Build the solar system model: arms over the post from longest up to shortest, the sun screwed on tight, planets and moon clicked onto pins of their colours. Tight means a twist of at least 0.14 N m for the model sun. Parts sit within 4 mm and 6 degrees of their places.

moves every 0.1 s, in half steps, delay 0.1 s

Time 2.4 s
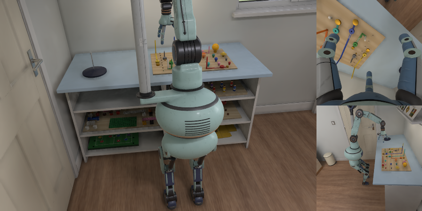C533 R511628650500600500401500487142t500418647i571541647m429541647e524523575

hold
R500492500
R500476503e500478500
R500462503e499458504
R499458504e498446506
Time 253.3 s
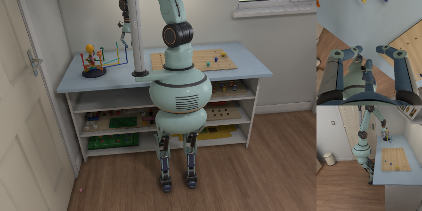C533 R456637650500600500593501535038t500473646i523514646m477513646e500513606

R625520542501480498500
R625520542501480498500
R624518540501480498500
R624518540501480498500
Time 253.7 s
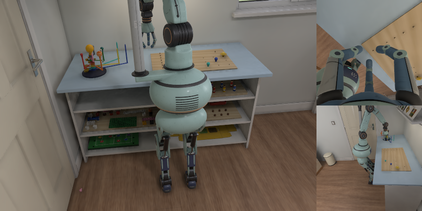C533 R483641659499600500587501549038t500473646i523514646m477513646e509512608

R625520542501480498500
R624520543501480498500
R624518543500478497500
R625518542500478497500
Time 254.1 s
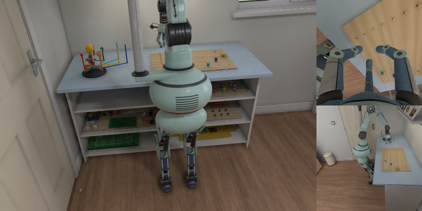C533 R514646669499600500578501563038t500473646i523514646m477513646e520515616

R625520542501480498500
R629520544501480498500
R626520544501480498500
R624520543501480498500
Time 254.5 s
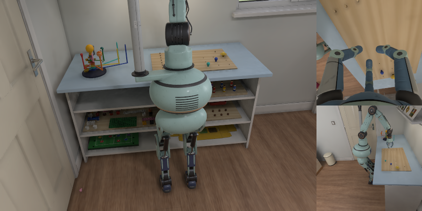C533 R538649676499600500568501573038t500473646i523514646m477513646e528519623

R627520543501482498500
R629520544500482497500
R627520543500482497500
R626520544501484498500
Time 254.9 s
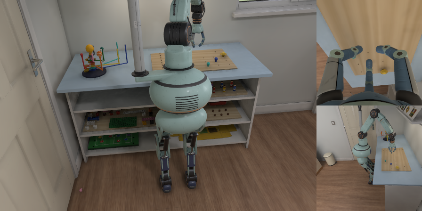C533 R565654685499600499557501582038t500473646i523514646m477513646e541527631

R624518543501486498500
R625518542501486498500
R624520540501486498500
R619520540501488498500
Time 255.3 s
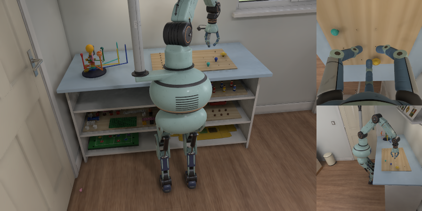C533 R593657694499600499547501588038t500473646i523514646m477513646e556540638

R597518533501492498500
R568516525502494497500
R541518515
R520522507
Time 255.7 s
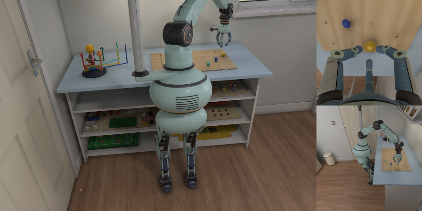C533 R614661701499600500541500591038t500473646i523514646m477513646e568555642

hold
R500504503500500500500
R499500502
hold
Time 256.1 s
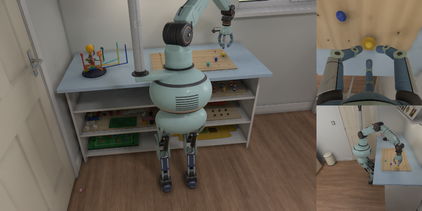C533 R617664702500600500541500591038t500473646i523514646m477513646e570558643

R500502500
R498514499
R498530499
R498544499
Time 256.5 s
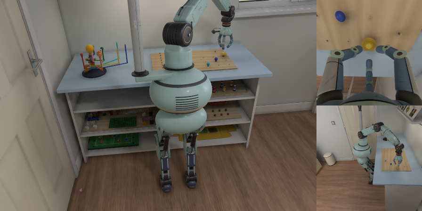C533 R617667702500600500541500591038t500473646i523514646m477513646e570560644

R500550500
R500542500
R500528500
R500514500
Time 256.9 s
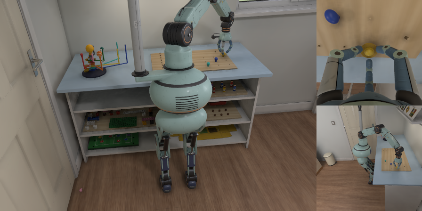C533 R616676702500600500541500591038t500473646i523514646m477513646e571564645

hold
hold
Rt500504500i497498500m504498500
hold
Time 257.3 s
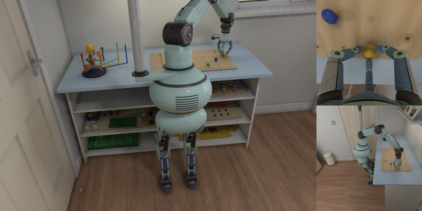C533 R616677702500600500541500591037t500474646i523514646m477513646e571565645

Rt500504500
Rt500505500i497498500m504498500
Rt500504500i497498500m500499500
Rt500504500i501500500m500500499
Rt500503498i496497498m505497498
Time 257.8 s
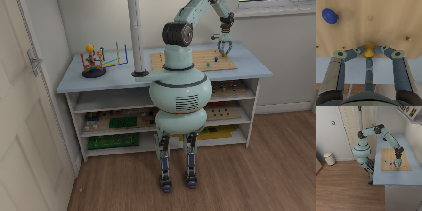C533 R617677702500600500541500591031t500478647i521512647m479512647e571565645

Rt500507497i490494496m511494496
Rt500511495i486491493m515491493
hold
hold
R500488500
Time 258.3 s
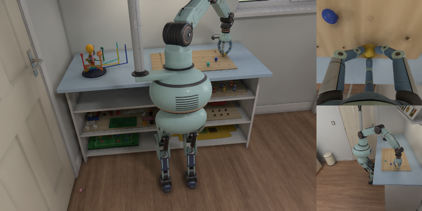C533 R617677702500600500541500591031t500478647i521512647m479512647e571565645

R500472500
R494464498
R485466497
R463474493
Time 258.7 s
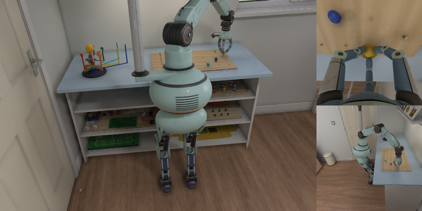C533 R616672702500600500541500591031t500478647i521512647m479512647e570562644

R439480488
R415480485
R400478482
R394478480
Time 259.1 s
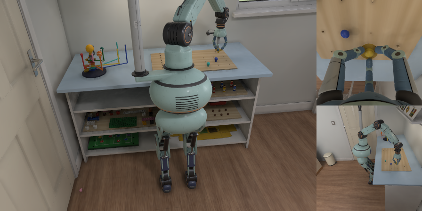C533 R604667699500600500541500591031t500478647i521512647m479512647e563551643

R392478479
R394478480
R394478480
R394480480499498502500
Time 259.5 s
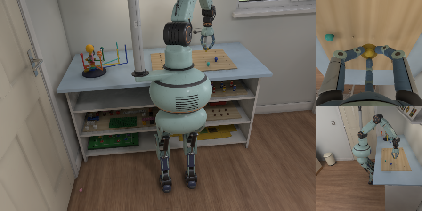C533 R578661694500600501541499591031t500478647i521512647m479512647e547536638

R391478480
R394478480
R394478480
R395478481
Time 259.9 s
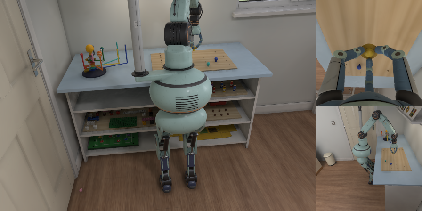C533 R557657690500600500540500592031t500478647i521512647m479512647e537530635

R395478481
R394478480
R394478480
R395480481499498502500
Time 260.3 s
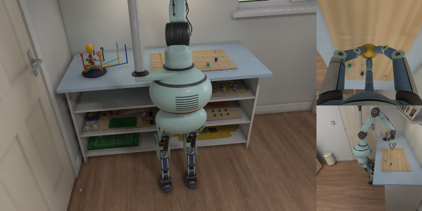C533 R533652686500600500540500592031t500478647i521512647m479512647e526524629

R395480481
R394478480
R394478480
R394478480
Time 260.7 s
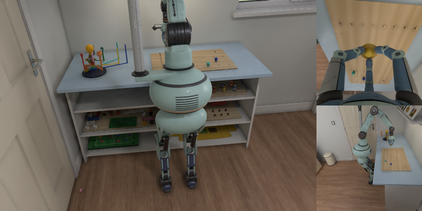C533 R510648682500600500539500592031t500478647i521512647m479512647e516520624

R395478481
R395478481
R395478481499498502500
R395478481
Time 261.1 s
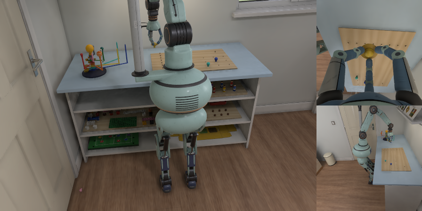C533 R487643677500600500539500592031t500478647i521512647m479512647e508518619

R392478481
R395480481
R394480480
R394480480
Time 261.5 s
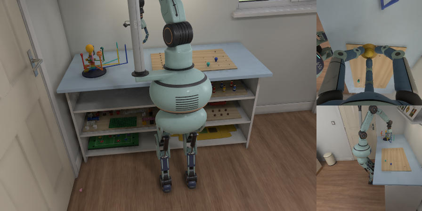C533 R463638673500600500538500592031t500478647i521512647m479512647e500519617

R394478480
R400478482
R406480484
R426486486500498500500
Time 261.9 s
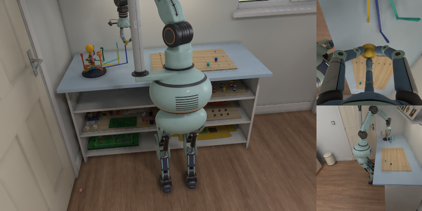C533 R438633668500600500538500592031t500478647i521512647m479512647e488523616

R450490491
R476496495
R493498500
R500500500
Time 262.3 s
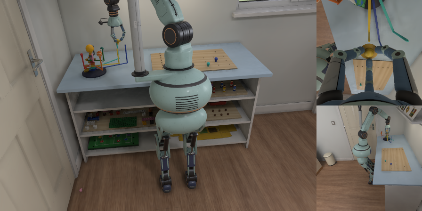C533 R429631666501600500537500593031t500478647i521512647m479512647e484524616

hold
R500502500
R496514499
R490526500
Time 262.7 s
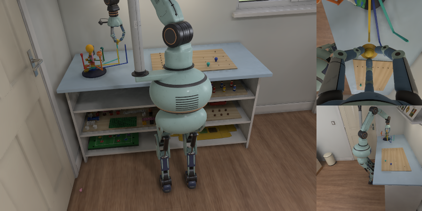C533 R428632666500600500537500593031t500478647i521512647m479512647e484525616

R490530500
R496526499
R498522499
R500520500500500503500
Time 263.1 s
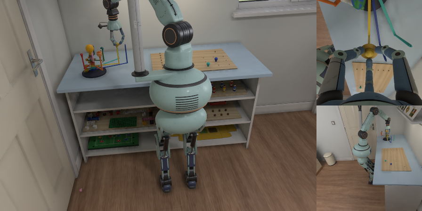C533 R427638666500600500537500593031t500478647i521512647m479512647e481527618

R504518501500500507500
R512516501499500509500
R510514503499500509500
R506514502500500507500
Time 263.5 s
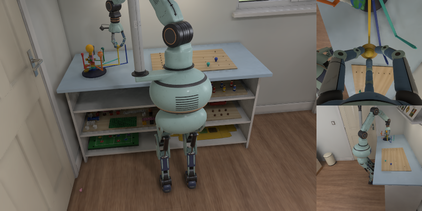C533 R428641666495600499537502593031t500478647i521512647m479512647e482527619

R504514501501500506500
R503516500499500504500
R502518501498500506500
R500520500498500506500
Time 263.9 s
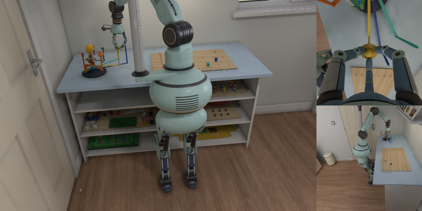C533 R429643666491600499537504593031t500478646i521512647m478512646e484527619

R501524498499500504500
R498524499499500504500
R498522499
hold
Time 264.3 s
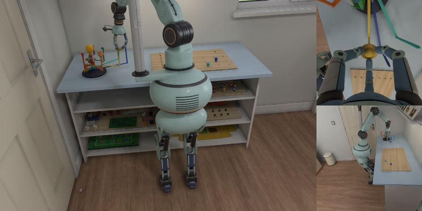C533 R430644666487599499537506593031t500479646i521513646m478513646e485527620

hold
hold
R492508497500500497500
R490498497500500493500
R490490497500500490500
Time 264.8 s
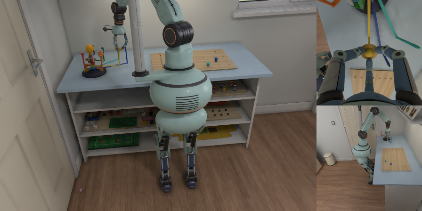C533 R430644666488599499537506593031t500479646i521513646m478513646e485527620

R491486499501500488500
R488484499501500488500
R487484498501500488500
R490484497501500491500
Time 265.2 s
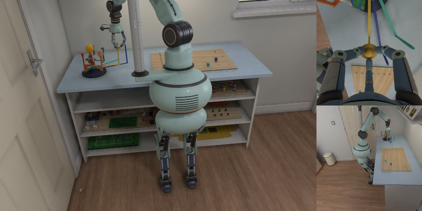C533 R428641666496600499538502593031t500478646i521512646m478512646e482527619

R496486499
R500490500
hold
hold
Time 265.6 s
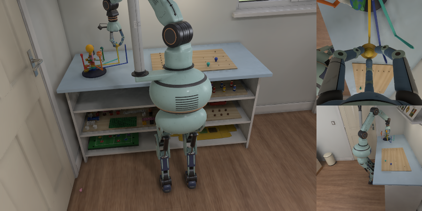C533 R426639666500600500538500593031t500478647i521512646m479512646e481528618

hold
R503502500
R503506500t500511495m514492494
R502506501t500507497i489494496m511494496
Rt500500499i497498499m503498499
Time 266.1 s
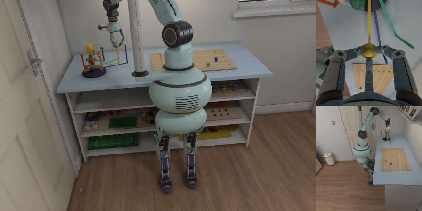C533 R426639666500600500538500593031t500478647i521512646m479512647e481528618

Rt500495500i502501500m498501500
Rt500495500i503502500m498502500
Rt500495500m497503500
Rt500498500m498501500
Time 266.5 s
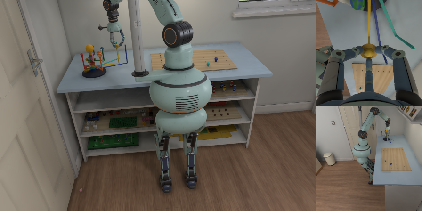C533 R426639666500600500538500593035t500474646i522512646m478512647e481528618

Rm499500500
R500498500
R501484498
R503472500i499500500m501500500
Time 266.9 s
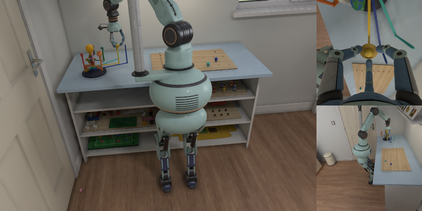C533 R426639666500600500538500593039t500472646i524514647m476514647e481528618

R514476501t500503499i495497498m505497498
R530490500500498500500t500502500i498499500m502499500
R557504499500496500500t500504499i495497498m505498498
R583512498500494500500t500499501i501500501m499501501
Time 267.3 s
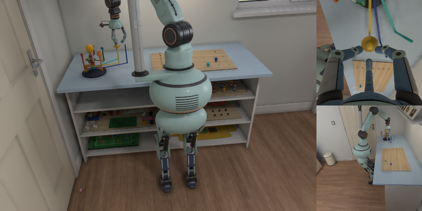C533 R431635666500600500537500593034t500474646i521512646m479512646e484525617

R604518496500492500500t500500501
R620522495500490500500
R625524494500490500500
R624524496501488498500
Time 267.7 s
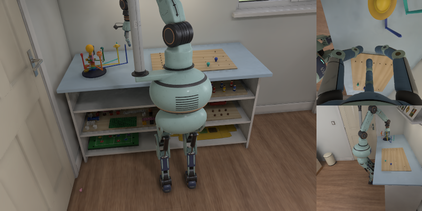C533 R455639665499600500531500595034t500475647i521512647m478513647e495519615

R624524496500486497500
R621524496500486497500
R624524496500486497500
R624524496501486498500
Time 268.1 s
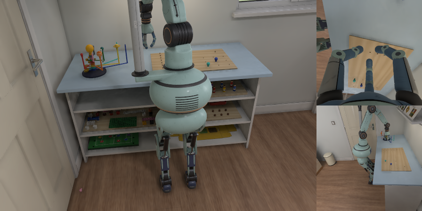C533 R485645664500600500520500598034t500475647i522512647m478513647e508515614

R623524498500484500500
R623524498498484499500
R624524499500484497500
R623522498501486498500
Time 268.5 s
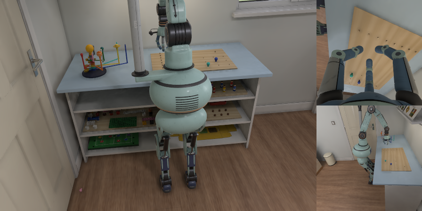C533 R509650664499600500509500600034t500475647i522512647m478513647e515515615

R621524496501486498500
R624524496500486497500
R624524499500486497500
R624524499500486497500
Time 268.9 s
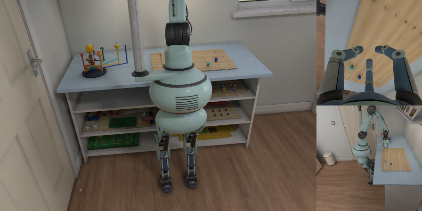C533 R536655662499600500499500600034t500475647i522512647m478513647e526516619

R624524499500488497500
R624524499501488498500
R622522499501490498500
R614522499500492497500
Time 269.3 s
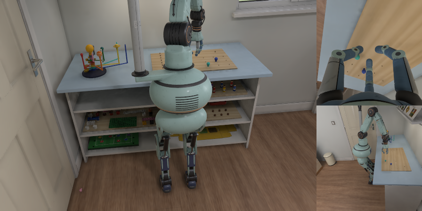C533 R562660662499600500489500599034t500475647i522512647m478513647e539521623

R592520500500494497500
R567518499500496497500
R539520501
R519522501501498498500
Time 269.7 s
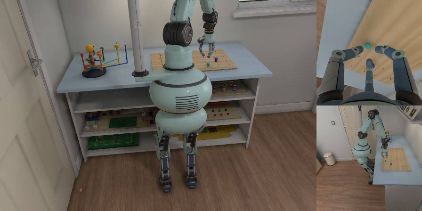C533 R580664661500600500485500599034t500475647i522512647m478513647e550526626

R506514502
hold
R500502500
hold
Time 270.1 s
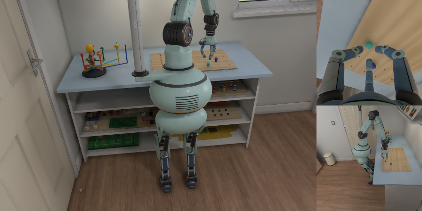C533 R582666661500600500485500599034t500475647i522512647m478513647e553529628

R500502500
R499514502
R499528502
R500542503
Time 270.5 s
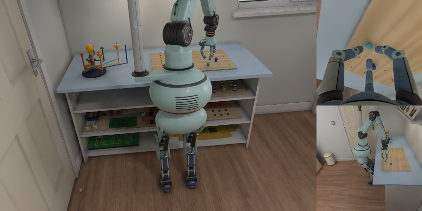C533 R582669662500600500485500599034t500475647i522512647m478513647e553529629

R500550503
R499542502
R500528500
R500514500
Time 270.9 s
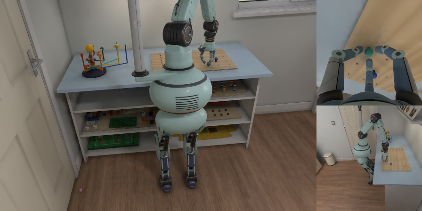C533 R582678662500600500485500599034t500475647i522512647m478513647e556536634

hold
hold
Rt500506500i495498500m504497500
hold
Rt500506500i495497500m504497500
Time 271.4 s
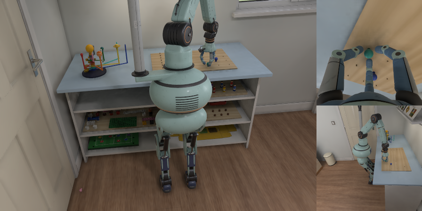C533 R582679662500600500485500599033t500476647i521512647m479512647e557537635

Rt500506500i495497500m505498500
Rt500506500i495497500m505498500
Rt500501500i495497500m505498500
R500500500t500505498i495497498m505497498
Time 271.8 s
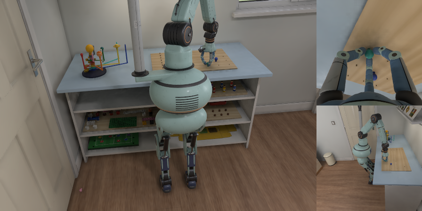C533 R582679662500600500485500599020t500483648i515509647m484510647e557537635

Rt500514493i485491491m514491492
Rt500521488i476486483m523486484
Rt500523487i474484481m526485482
hold
